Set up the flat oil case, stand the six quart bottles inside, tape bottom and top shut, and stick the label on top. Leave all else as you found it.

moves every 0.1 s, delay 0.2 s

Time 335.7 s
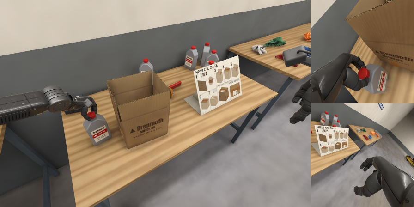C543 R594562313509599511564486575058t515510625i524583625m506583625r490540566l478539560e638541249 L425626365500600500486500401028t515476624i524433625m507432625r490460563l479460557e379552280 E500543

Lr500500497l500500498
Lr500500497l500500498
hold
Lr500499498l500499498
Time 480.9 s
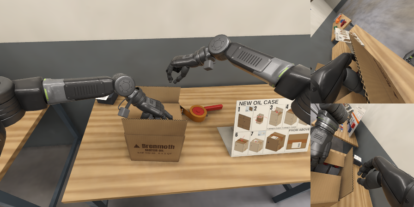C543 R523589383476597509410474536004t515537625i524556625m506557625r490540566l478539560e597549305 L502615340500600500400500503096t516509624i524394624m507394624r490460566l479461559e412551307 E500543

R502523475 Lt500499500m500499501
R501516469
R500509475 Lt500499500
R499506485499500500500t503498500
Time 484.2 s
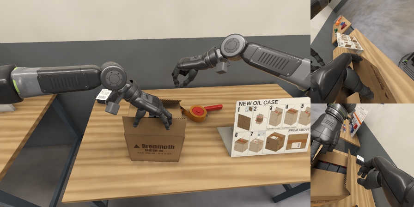C543 R529582368478597509410476537005t515537625i524557625m506557625r490540566l479539560e609544296 L499600330500600500400500504096t515512623i524394624m509393625r490460566l479461559e405542303 E500543

L499531526m492500501e512515507
L499532518m492501501e511513506
L499523509
L499512504m493502501
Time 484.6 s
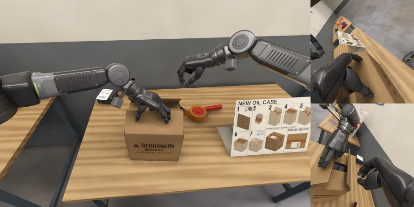C543 R533580369478597509410476536004t515537624i524557625m506557625r490540566l479539560e611545296 L499607342501600500400501505096t515512623i524394624m510392625r490460566l479461559e409549307 E500543

L499496498
L498481495m496503501
L498467494m498503501
L499459493e498476498
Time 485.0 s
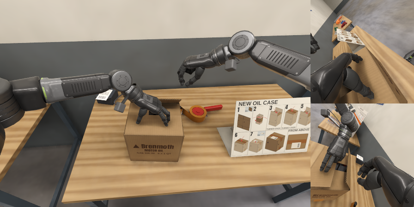C543 R533581368478597509410476536004t515537624i524557625m506557625r490540566l479539560e611545295 L499613343501600500400501504096t515512623i524394624m504392625r490460566l479461559e410552307 E500543

L499451494m499503500e498472497
L500449495m500502500e500472497
L499455497m502500500
L500468497m503498500
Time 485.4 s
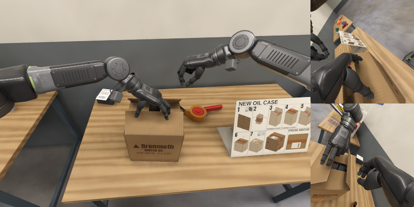C543 R533581368478597509410476537004t515537624i524557625m506557625r490540566l479539560e611545294 L499599341500600500400500504096t515512623i524394624m503395626r490460566l479461559e409543305 E500543

L500482498
L500492499m502499499
L499498499
hold
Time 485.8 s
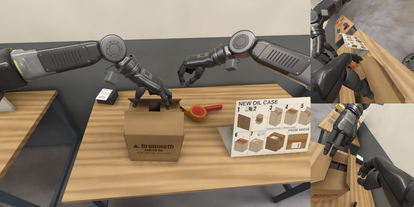C543 R533580368478597509410476537004t515537624i524557625m506557625r490540566l479539560e611545295 L499585341500600500400500503096t515512623i524394624m505394626r490460566l479461559e409537305 E500543

hold
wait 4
Lt500501500i500499500
Lt500506498i499493497m500496499r500500504l500500501
Lt499514493i498484491m499488494r498493526l501501512
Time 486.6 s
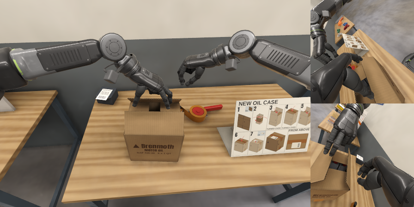C543 R533580368478597509410476537004t515537624i524557625m506557625r490540566l479539560e611545294 L499585341500600500400500503096t515512623i524394624m506394625r490460566l479461559e409537304 E500543

Lt500519488i497482488m498482489r496461546l497482539
Lt502518487i498482487m498484488r498427538l493441540
Lt500511490i499489490m499489491r500423512l490419513
Lt501505494i500495493m499493493r499449492l492436486
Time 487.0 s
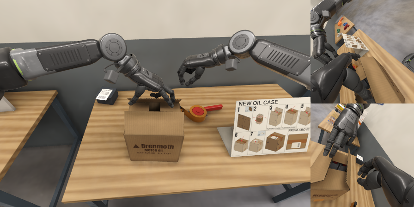C543 R533580368478597509410476537004t515537624i524557625m506557625r490540566l479539560e611545294 L499585341500600500400500503096t515529614i521378616m505380617r490439607l478455590e409537304 E500543

Li500498497r500478491l498470479
Lt499500499r499491495
Rt500499501i500502501 Lt499500500l500495494
Rt499490502i501513503m500507501r500500503 Ll500496496
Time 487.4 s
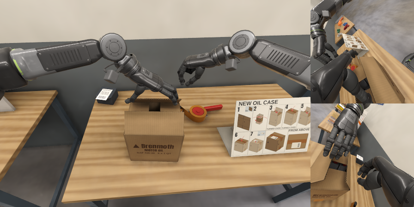C543 R533580368478597509410476537004t515537624i524557625m506557625r490540566l479539560e611545294 L499585341500600500400500503096t516536606i521370607m504370608r488372606l469379589e409537304 E500543

Rt499473503i500530503m500520504r500500521l502496511 Ll499497496
Rt500460500i500538500m499533503r498523548l500507536
Rt501462496i497534496m498540498r496553551l495538547 Ll500499499
Rr497564530l491566529
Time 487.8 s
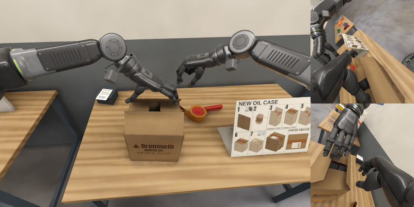C543 R533580368478597509410476537040t514519627i524579629m506570628r490539581l480536567e611545294 L499585341500600500400500503096t515536606i521370607m504370608r487369605l469375584e409537304 E500543

Rm499516497r500539507l493551508
Rt500496499i499503499r501519498l498526494
Rl500510495
hold
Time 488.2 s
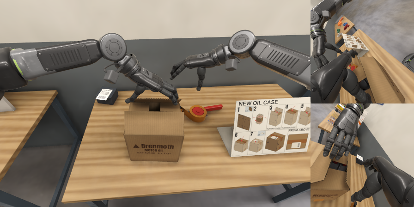C543 R533580368478597509410476537096t515489623i522605625m504605625r487601623l471597606e611545294 L499585341500600500400500503096t515536606i521370607m504370608r487369605l469375583e409537304 E500543

hold
R500496497503500499500 L494499501500497500500t500496504i500505504m500503504r500505504l501503504
R500493495506501498500 L488498503500494500500t500491508i500510508m500509508r500510508l502508509
R501489491511503496500 L477497506500488500500t500488509i500513510m500511510r500513510l502510511
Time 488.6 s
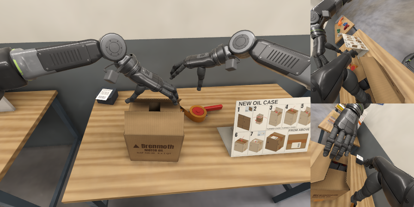C543 R533580368478597509410476536096t515488623i521606624m504606626r487606622l472604602e611545294 L499585341500600500400500503096t515536607i521370607m504370608r487369605l469375583e409537304 E500543

R501486488515504495500 L469497508500483500500t500490507i500505504m500505504r500505504l501504505
R501483487518504494500 L463497510500479500500i500505504m500505504r500504503l501504503e474492481
R501482487519504493500 L462496510500479500500t500497502i500504502m500503501
R502482487520504493500 L462496510500479500500t500507495i500502501
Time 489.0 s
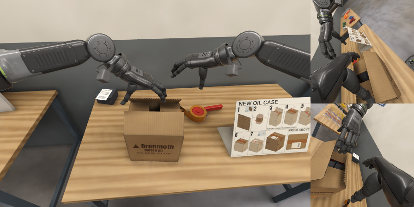C543 R534576366483595525410475536096t515488623i521606624m504606626r487606622l472604602e615542290 L490585343500600500401500486096t515524617i521381616m504380617r487380614l471384593e403536301 E500543

R502483487520504493500e512484482 L463496509500479500500t500502498m500501501
R503484487520504494500 L462496509501478500500t499500500i500499500
R502484487519504494500 L462496508501478500500t500498501
R502484487519504493500 L461496508500478500500t500494503i500504502m500503501e481496479
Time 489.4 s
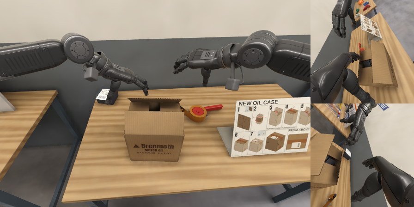C543 R535570362494587549410474534096t515488623i521606624m504606626r487606622l472604602e621536284 L476583348500600500409500459096t515525615i521384618m504383619r487382615l473389597e393534293 E500543

R502483488520504493500 L460497507500478500500t500500501i500501500m500501500e483495479
R502483488520504493500 L461496507500479500500t500500501i500499500e484495479
R503485488520504493500 L461497506500479500500t500501499i500498499
R503484488520504493500 L461496506500479500500m500499500
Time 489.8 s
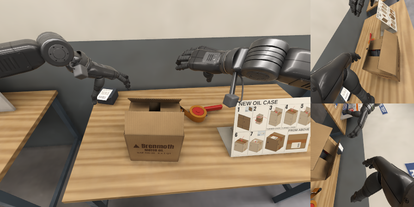C543 R537563359504571570409473532096t515488623i521606624m504606626r487606622l472604602e624535279 L461583351500600500425500434096t515522618i521385619m504384619r487382615l473389597e385532285 E500543

R504484489520504493500 L461496505500478501500
R503484489520505493500 L461496504500478501500
R503485489520505493500 L462496504500478500500
R503484489521504494500 L461496504500478500500
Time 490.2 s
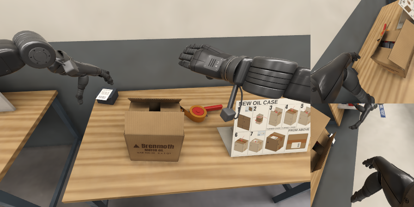C543 R538557355513550585408473530096t515488623i521606624m504606626r487606622l472604602e626538277 L446582354500600500446500416096t515522617i521384618m504383619r487382615l473389597e380532277 E500543

R503484489521504493500 L460496504500478500500e492499485
R504485489520504493500 L461496503500479501500
R504485489520505493500 L461496503500479501500
R504486490519505494500 L462496503500479501500
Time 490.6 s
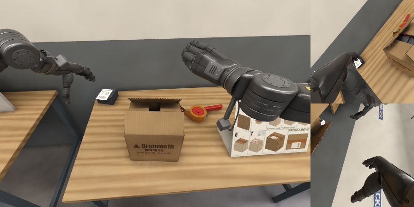C543 R540550352522525594408473528096t515488623i521606624m504606626r487606622l472604602e627542277 L431580356501600500473500404096t515522617i521384618m504383619r487382615l473389597e376533271 E500543

R503487491518504494500e499506503 L461496503500478500500
R502490493514503495500e500502502 L462496503500478500500
R502493495510502496500e500502501 L461496502500478500500
R501496497 L462496502500479501500
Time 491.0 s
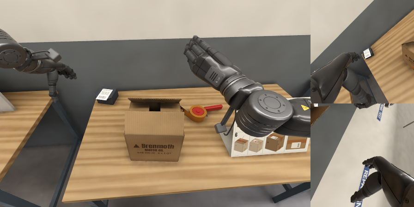C543 R541544349528499596407474527096t515488623i521606624m504606626r487606622l472604602e627545278 L416579357501600500501500400096t515522617i521384618m504383619r487382615l473389597e374533267 E500543

R501498498 L462496502500479501500
R501498499501500500500 L462496502500479501500e499498497
R501499499 L462496502500479500500e500496498
L463496502500479500500
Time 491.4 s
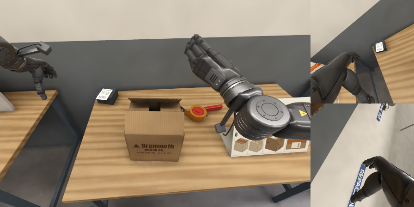C543 R541543348529493595407475527096t515488623i521606624m504606626r487606622l472604602e626546278 L401578359500600500529500404096t515522617i521384618m504383619r487382615l473388597e373534264 E500543

L465496502500480501500
L473496501500484501500
L481497500500489501500
L491498499
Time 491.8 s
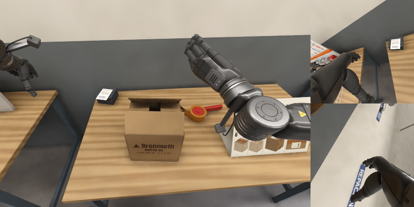C543 R541543348529492595407475526096t515488623i521606624m504606626r487606622l472604602e627546278 L387577360500600500554500416096t515522617i521384618m504383619r487382615l473388597e373533264 E500543

L498498499500498500500
hold
L501499499
hold
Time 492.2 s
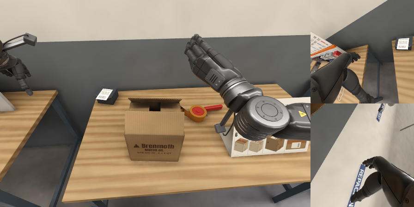C543 R541543348529492595407475526096t515488623i521606624m504606626r487606622l472604602e627546278 L384577360500600500560500420096t515522617i521384618m504383619r487382615l473388597e373533264 E500543

hold
hold
R502500500 L502498499
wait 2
R502499499
hold
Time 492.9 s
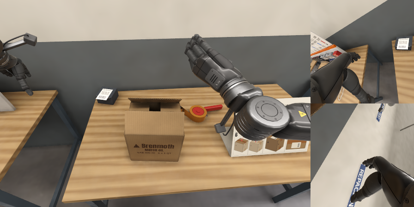C543 R541543348529492595407475526096t515488623i521606624m504606626r487606622l472604602e627546278 L384577360500600500560500420096t515522617i521384618m504383619r487382615l473388597e373533265 E500543

hold
B500498499
B501493496
B503485493
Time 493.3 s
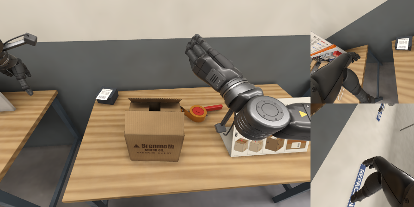C543 R542543348529492595407475526096t515488623i521606624m504606626r487606622l472604602e627546278 L384577360500600500560500420096t515522617i521384618m504383619r487382615l472388596e373533265 E500543

L504498500 B504477488
B506468484
B507461480
B508455478
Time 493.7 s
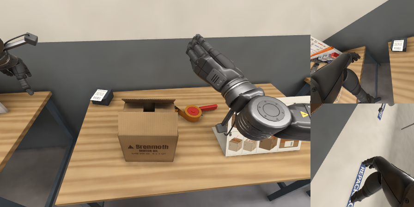C543 R543543348529492595407475527096t515488623i521606624m504606626r487606622l472604602e627546278 L385577360501600500560500420096t515522617i521384618m504383619r487382615l472387596e373533264 E500543

B508449474
B509443471
B509438469
B510436468
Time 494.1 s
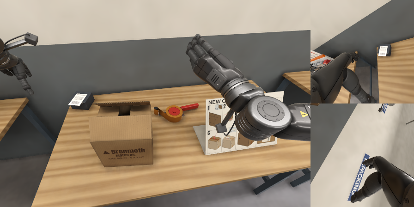C543 R542543348529492595407475527096t515488623i521606624m504606626r487606622l472604602e624546278 L384577360500600500560500420096t515522617i521384618m504383619r487382615l472387596e370533263 E500543

B510432465
B511430464
B511428464
B511429465
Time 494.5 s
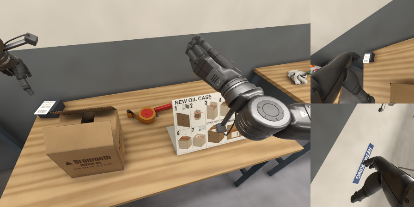C543 R542543348529492595407475527096t515488623i521606624m504606626r487606622l472604602e623546278 L384577360500600500560500420096t515522617i521384618m504383619r487382615l472387596e369533262 E500543

B510431465
B510433465
B510436467
B510439469
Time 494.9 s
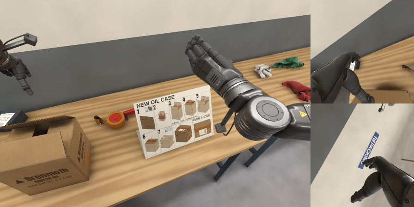C543 R542543348529492595407474526096t515488623i521606624m504606626r487606622l472604602e622546278 L384577360500600500560500420096t515522617i521384618m504383619r487382615l472387596e368533262 E500543

B509444472
B508450475
B507457478
B506463481
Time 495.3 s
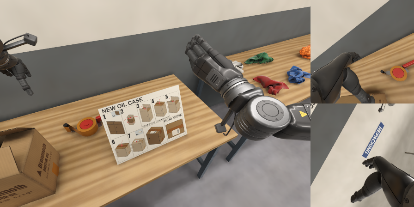C543 R542543348529492595407474526096t515488623i521606624m504606626r487606622l472604602e623546278 L384577360500600500560500420096t515522617i521384618m504383619r487382615l472387596e369533262 E500543

B505471485
B504478489
B503486493
L498500499
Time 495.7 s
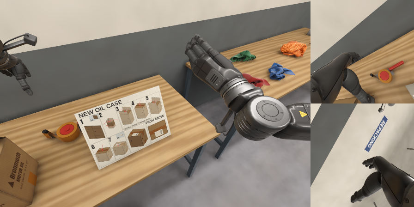C543 R541543348529492595407474526096t515488623i521606624m504606626r487606622l472604602e624546278 L383576360500600500560500420096t515522617i521384618m504383619r487382615l472387596e370533264 E500543

hold
hold
hold
hold
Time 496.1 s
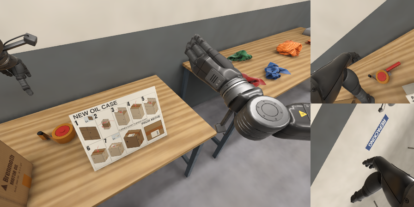C543 R541543348529492595407475526096t515488623i521606624m504606626r487606622l472604602e626546278 L384577360500600500560500420096t515522617i521384618m504383619r487382615l472387596e372533264 E500543

hold
L502505500
R503499499 L499515501
R502499498 L496530503
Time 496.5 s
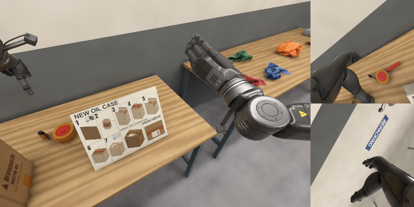C543 R542543348529492595407475526096t515488623i521606624m504606626r487606622l472604602e627546278 L384577360500600500560500420096t515522617i521384618m504383619r487382615l472387596e373533265 E500543

R503499498 L494541505
L494550506
R503500499499500501500 L494553507e502511509
L495554507
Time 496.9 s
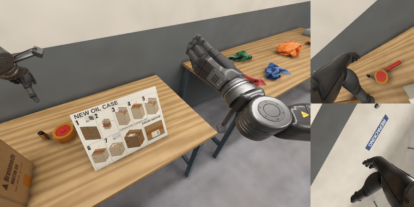C543 R543543348529492595407475527096t515488623i521606624m504606626r487606622l472604602e627546277 L382589362500600500560500420096t515522617i521384618m504383619r487382615l472387596e373536266 E500543

L495554507
R501499499 L494555506
L494555506
L494554507e510515520
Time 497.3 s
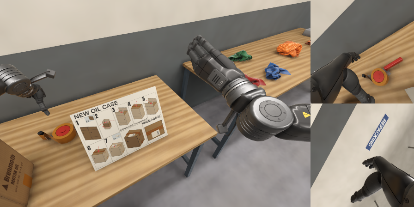C543 R543543348529493595407474527096t515488623i521606624m504606626r487606622l472604602e628546277 L380611365500600500560499420096t515522617i521384618m504383619r487382615l472387596e374541270 E500543

Re501501500 L494554507501499501500e511520520
L494553507e511526518
L494554506
L494553506
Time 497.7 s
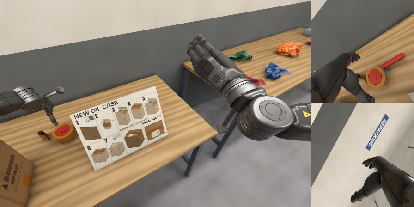C543 R543543348529493595407474527096t515488623i521606624m504606626r487606622l472604602e628546276 L377632367500600500560500420096t515522617i521384618m504383619r487382615l472387596e377548277 E500543

L495548506
L496537504
L498525503
L499511501
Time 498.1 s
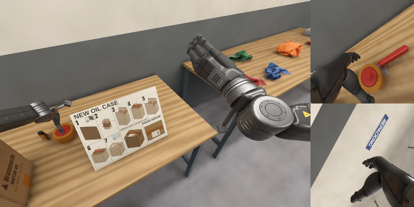C543 R543543348529493595407474527096t515488623i521606624m504606626r487606622l472604602e628546276 L375652370500600500560500420096t515522617i521384618m504383619r487382615l472387596e382559283 E500543

hold
L500499500500500500500
hold
hold
